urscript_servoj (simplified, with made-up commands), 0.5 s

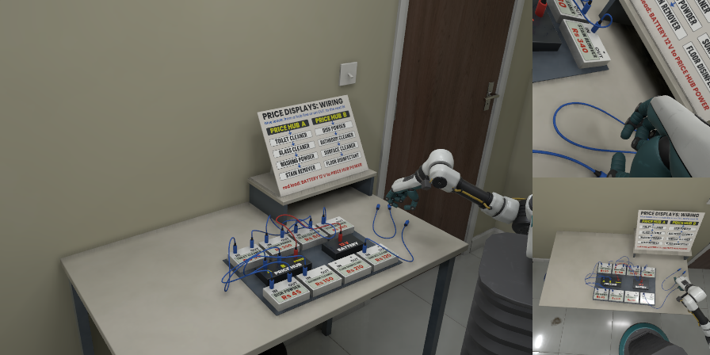R joints 3 35 121 21 -83 13, 443 -371 79, -1 -14 -99, 100 -1 -1, 9, tips 17 30 106, 18 64 108, 6 44 74, -10 40 66, -21 39 59. Torso joints 350. Base. Camera 159 1202 899, 41 -81 -42, -89 -46 2
servoj([0.0535, 0.6035, 2.1048, 0.3739, -1.4434, 0.2319])
rq_move(230)
set_thumb([0.017, 0.030, 0.106])
set_index([0.018, 0.064, 0.108])
set_middle([0.006, 0.044, 0.074])
set_ring([-0.010, 0.040, 0.066])
set_little([-0.021, 0.039, 0.059])
set_torso([0.350])
set_base([0.000, 0.000, 0.0000])

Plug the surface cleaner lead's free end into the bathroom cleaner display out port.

servoj([-0.0510, 0.5797, 2.0659, 0.1341, -1.3478, 0.1635])
rq_move(229)
set_index([0.017, 0.064, 0.108])
set_ring([-0.010, 0.040, 0.065])
